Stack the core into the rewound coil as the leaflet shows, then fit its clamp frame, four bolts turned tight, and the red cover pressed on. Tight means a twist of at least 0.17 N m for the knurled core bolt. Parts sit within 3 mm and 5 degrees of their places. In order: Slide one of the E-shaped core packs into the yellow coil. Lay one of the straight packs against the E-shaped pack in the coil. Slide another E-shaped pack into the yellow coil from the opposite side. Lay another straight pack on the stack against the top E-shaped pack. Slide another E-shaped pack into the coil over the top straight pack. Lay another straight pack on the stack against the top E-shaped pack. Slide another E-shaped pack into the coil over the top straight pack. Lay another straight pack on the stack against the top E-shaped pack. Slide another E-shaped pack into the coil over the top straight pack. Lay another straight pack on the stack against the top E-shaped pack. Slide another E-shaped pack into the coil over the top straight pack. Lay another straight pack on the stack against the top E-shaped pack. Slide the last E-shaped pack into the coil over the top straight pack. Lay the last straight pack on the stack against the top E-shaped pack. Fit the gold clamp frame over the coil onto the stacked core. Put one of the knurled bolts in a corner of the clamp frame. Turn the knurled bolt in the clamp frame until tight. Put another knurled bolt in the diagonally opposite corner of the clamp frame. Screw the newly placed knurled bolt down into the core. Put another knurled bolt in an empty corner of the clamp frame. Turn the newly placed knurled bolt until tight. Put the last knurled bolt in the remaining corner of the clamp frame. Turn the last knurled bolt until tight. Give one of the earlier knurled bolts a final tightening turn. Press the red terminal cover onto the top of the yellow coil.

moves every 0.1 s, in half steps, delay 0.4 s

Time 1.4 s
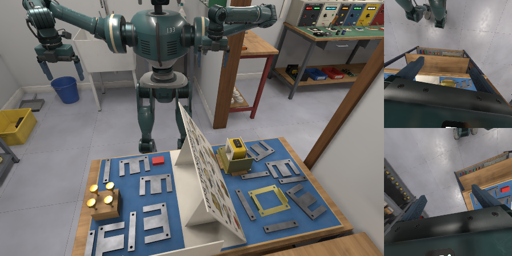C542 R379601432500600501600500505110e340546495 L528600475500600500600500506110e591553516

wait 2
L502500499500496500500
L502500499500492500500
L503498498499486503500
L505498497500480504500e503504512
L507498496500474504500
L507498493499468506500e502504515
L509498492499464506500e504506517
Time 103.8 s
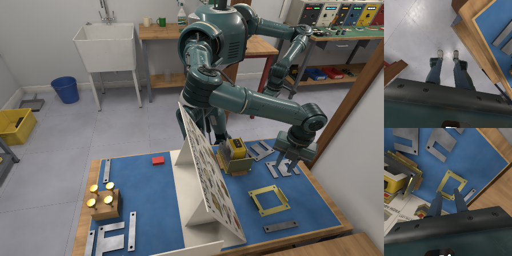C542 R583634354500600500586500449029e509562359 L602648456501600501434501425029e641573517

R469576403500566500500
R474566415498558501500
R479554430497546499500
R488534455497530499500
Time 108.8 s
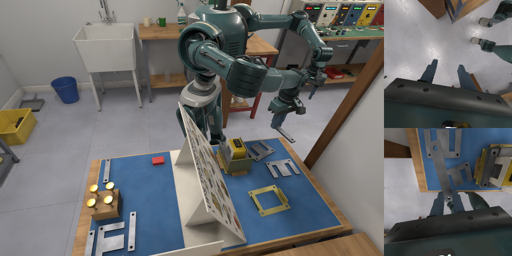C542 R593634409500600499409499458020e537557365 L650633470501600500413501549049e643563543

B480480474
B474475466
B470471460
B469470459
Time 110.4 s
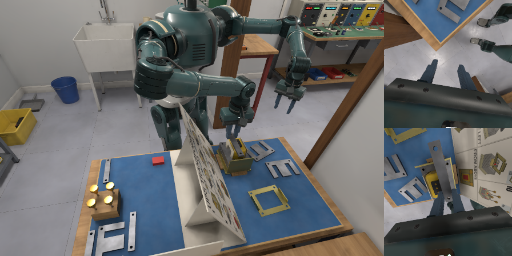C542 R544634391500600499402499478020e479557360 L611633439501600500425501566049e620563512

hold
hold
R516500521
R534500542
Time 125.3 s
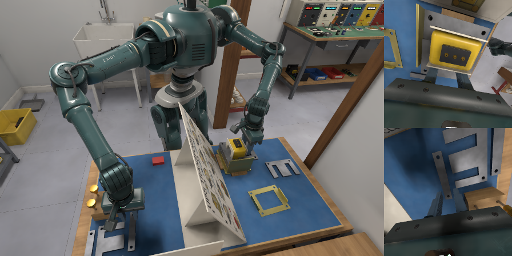C542 R458662323500600499402500482027e418570376 L564653393501600501479499598039e589578460

hold
L500500500
hold
hold
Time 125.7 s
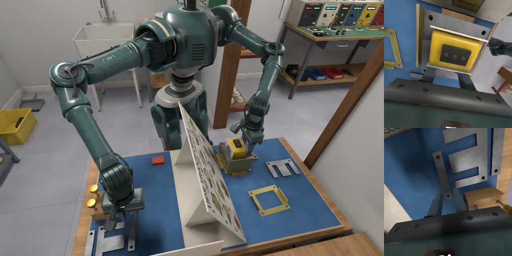C542 R458662323500600499402500482027e418570376 L564652393501600501479499598046e589578460

R504510500 L500488500
R509520499 L503476501
R507526500 L525478506
R504526500 L546488509
R500522500 L555498512
R500516500500500500482 L551508510499500503500
L532530506
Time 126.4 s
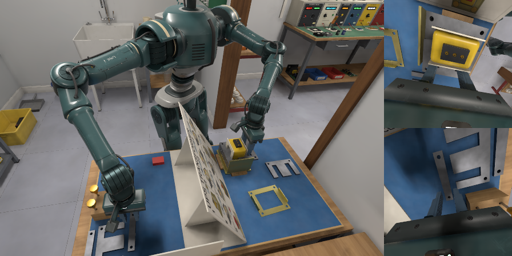C542 R459665323500600500402500482027e420570374 L566649393501600501479499598046e590576461

L508546502
L486534497
L473512496
L471502495
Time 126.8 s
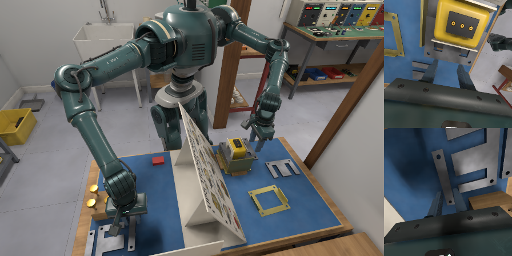C542 R459669323500600500402500482020e422570373 L575650395500600501479499598046e595577464

L473500496
L478500495
L482500497
L489500498
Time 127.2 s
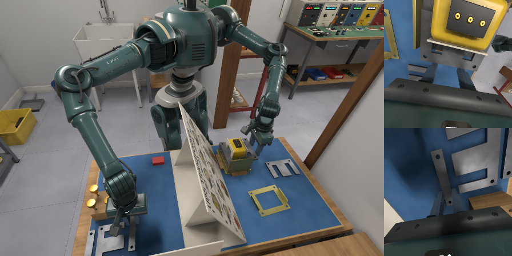C542 R459669323500600500402500482019e422570373 L572656394500600501479499598046e592580463

L492500498
hold
hold
R501476502500502500500 L517490504500496500500
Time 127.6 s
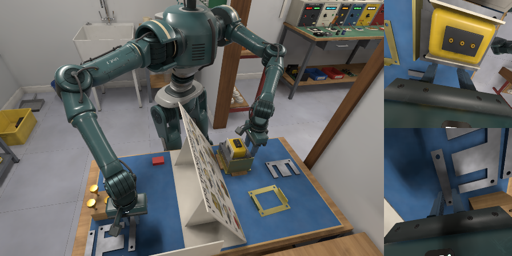C542 R459669323500600500402500482019e422570373 L568656394500600501479499598046e591580461

R507452503502504499500 L539480509500488500503
R523432509506508501500 L572476516500468500500
R539426516508514502500 L594480521500448500500
R548422519510518501500 L608482524500438500500
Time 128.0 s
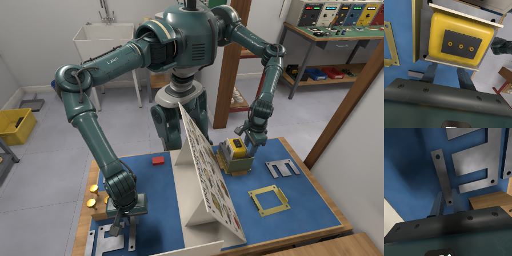C542 R459665323500600500401500483019e421570373 L570654394501600501477499597046e591579462

R551420520512518500500 L606482525500436500500
R552420522512518500500 L588484520500446500500
R554420522510516501500 L564490514500462500500
R552420519 L533496507500480500500
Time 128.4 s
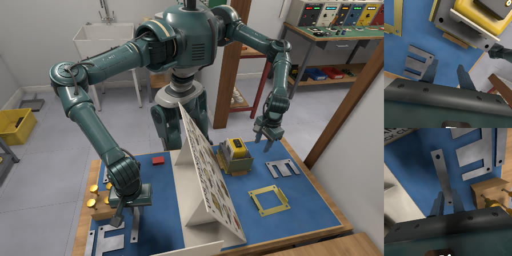C542 R466652326499600505400500492019e419569375 L587651398500600501447499585049e599576469

R548418517502498499500
R546416516497490499500
R545416514494484499500
R545416514493480500500
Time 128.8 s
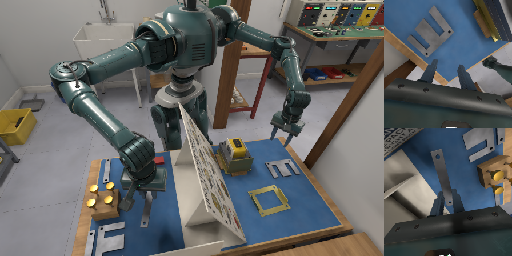C542 R479632330500599511400500502019e421568373 L601648401500600501424499565049e604575474

R545416514493480500500
R545416514493480500500
R545418514492480498500
R544430517494480499500e529476486
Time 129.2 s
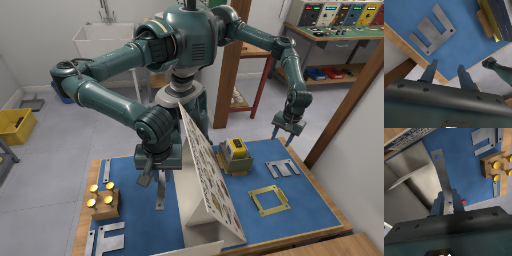C542 R487616333499600507400500492019e425566371 L601648401500600501424499565049e604575474

R543446523494480499500e526476488
R545474533497478499500e522482490
R551500546497476499500
R555526560499478498500
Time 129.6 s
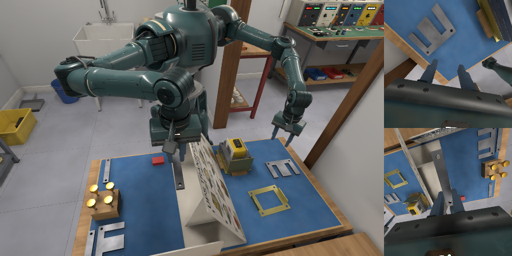C542 R497599336499600502403500477019e431561367 L601648401500600501424500565049e604575473

R556542573500482500500
R550560582500494500500
R542570585500506500500
R537576588502510499500
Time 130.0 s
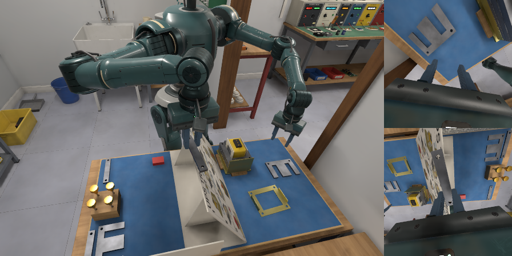C542 R507598346500600499408500462019e436559365 L601648401500600501424500565049e604575473

R536576586500510500500
R537576588500512500500e552506486
R540574588500512500500e560508483
R540574588500512500500e573514484
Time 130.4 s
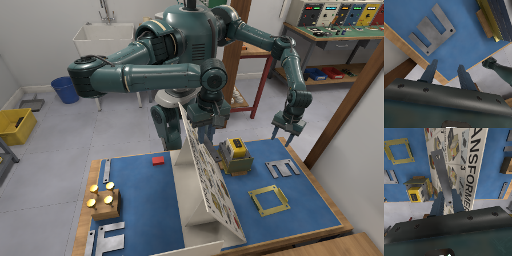C542 R517612364499600500408499462019e442560363 L601648401500600501424500565049e604575473

R537576588501512497500e578518488
R536576586499512498500
R538574585500510500500
R533564574500508500500
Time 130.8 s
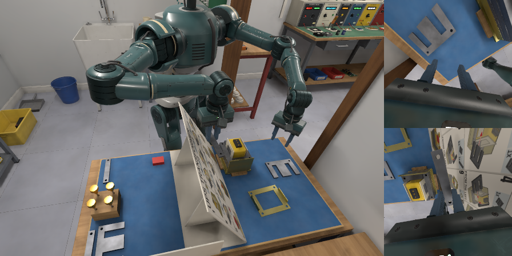C542 R525629384499600500405499470019e455563359 L601648401500600501424500565049e604575473

R525548558500508500500 L501500502
R515530535
R507516519
R503506508502502499500
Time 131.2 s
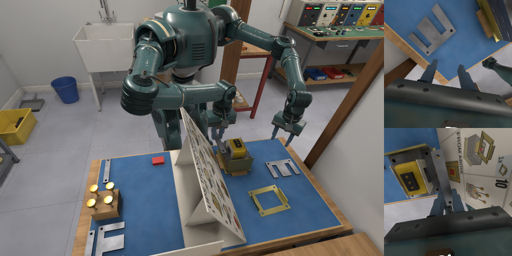C542 R533645402499600500403499477019e475570358 L601648401500600501424500565049e604575473

hold
R501498497499500498500
hold
R500498500
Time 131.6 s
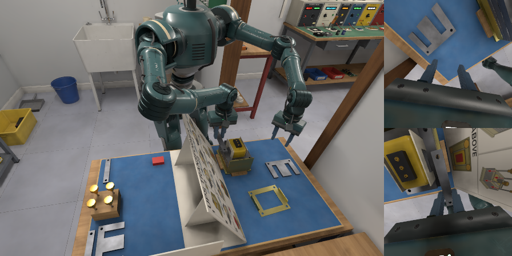C542 R535649407499600501402500479019e480573359 L601648401500600501424500565049e604575474

hold
hold
hold
R507504500
R513510501
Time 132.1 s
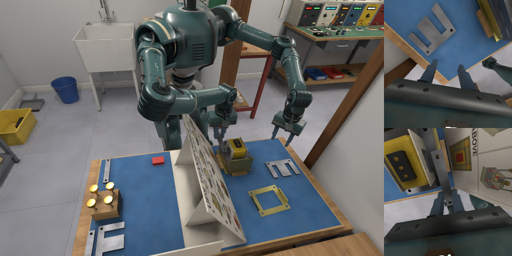C542 R535649407500600500402500479019e480573359 L601648401500600501424500565049e604575474

R514512500
R509512499
R506512498
R503510501
R502506499
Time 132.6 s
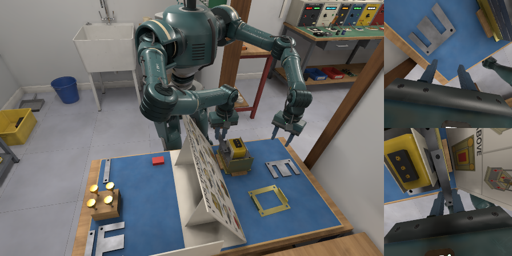C542 R538651407500600500402500479019e482574360 L601648401500600501424500565049e604575474

hold
hold
R500502500500500500510
R500502500500500500508
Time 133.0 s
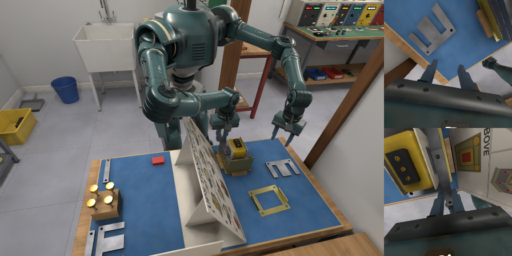C542 R538653407500600500402500479019e483575360 L601648401500600501424500565049e604575474

hold
hold
R496498512
R493498533
R490498551e531502508
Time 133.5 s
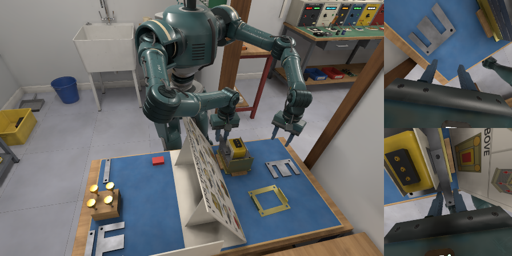C542 R538653407500600500402500479027e483575360 L601648401500600501424500565049e604575474

R489500557
R499502546
R516504525
R523504499
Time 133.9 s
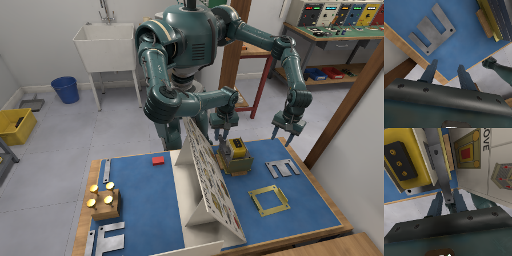C542 R537653411500600500402500479027e487576361 L601648401500600501424500565049e604575474

R518502477
R510500463
R507500460
R508500464
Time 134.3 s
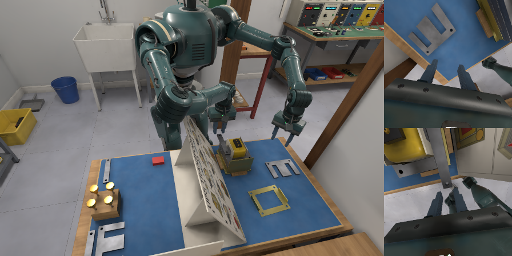C542 R538654419500600500402500479027e492577363 L601648401500600501424500565049e604575474

R507500470
R504500476
R503500482
R502500489
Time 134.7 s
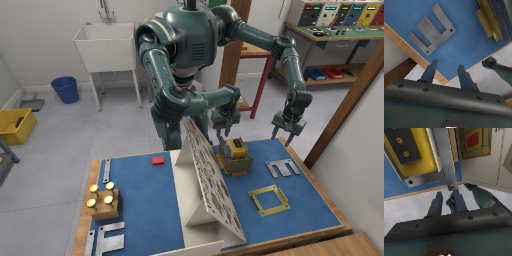C542 R541654412500600500402500479027e488576361 L601648401500600501424500565049e604575474

hold
hold
R500500500
hold
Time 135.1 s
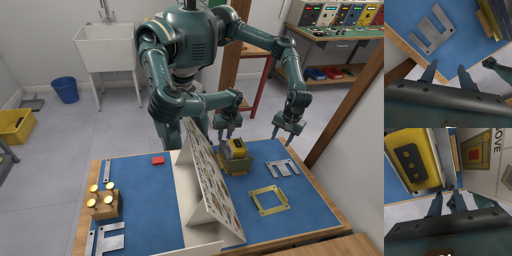C542 R541654407500600500402500479027e486576361 L601648401500600501424500565049e604575474

R499492506
R497480514
R499462510500496500523
R505444492500490500500e495462496
R509422473501486502500
R512400459500482500500
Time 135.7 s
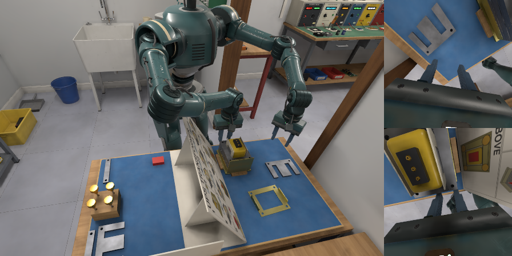C542 R541653408500600500402500479027e487575361 L601648401500600501424500565049e604575474

R514388451500480500500
R514384451500478500500
R515382450501478502500
R515384450501478502500
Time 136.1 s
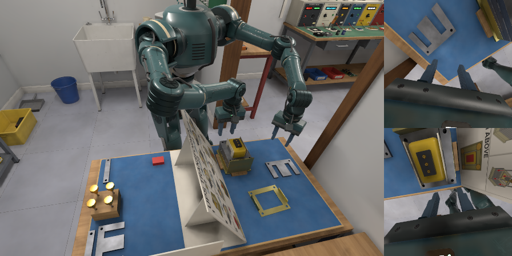C542 R543639405500600500404500471050e483566360 L601648401500600501424500565049e604575474

R510390449500476500500
R499398443500474500500e477460505
R484412434500472500500
R465436427500470500500
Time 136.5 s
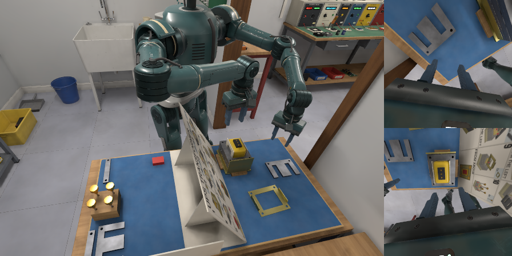C542 R546613394500600500410500457050e478555360 L601648401500600501424500565049e604575474

R446458416500464500500
R428480409500460500500
R416494406499460498500
R415500407499460498500
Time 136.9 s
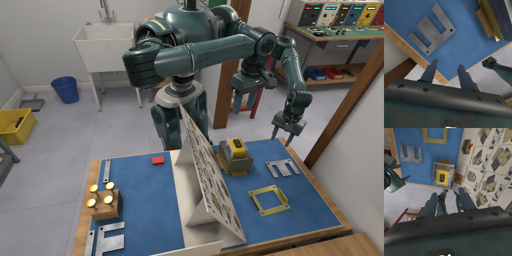C542 R545593381500600500420500440050e471549360 L601648401500600501424500565049e604575474

R415502407498458501500e424518511
R415502407498458501500e435516513
R413500408498458501500e439518515
R413500408498460501500e452514514
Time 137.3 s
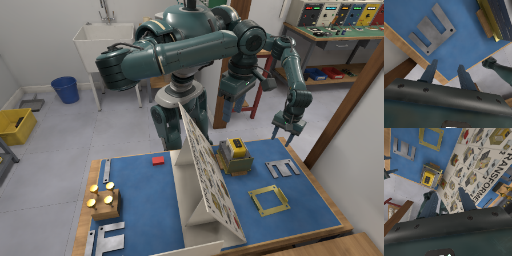C542 R529589361501600500441501420050e453554360 L601648401500600501424500565049e604575474

R415502407500460500500e461510513
R415504407500458500500
R414516413497460499500
R413532423497464499500
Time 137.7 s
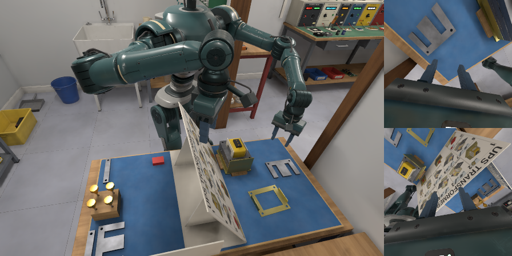C542 R510589341500600500468500405050e440557364 L601648401500600501424500565049e604575474

R415554433498470501500
R421578451498478501500
R429594467498486501500
R434602478498490501500
